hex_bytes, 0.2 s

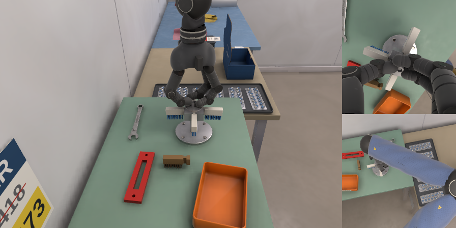R 41 380 557, 0 100 -1, 97 0 26, 0, tips 0 -13 159, 15 -2 155, -15 15 161. Base. Camera 1360, -3 59 80, 100 5 0

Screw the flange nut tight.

80D82280280880CC3AFFF800800800800800800800800800800800800
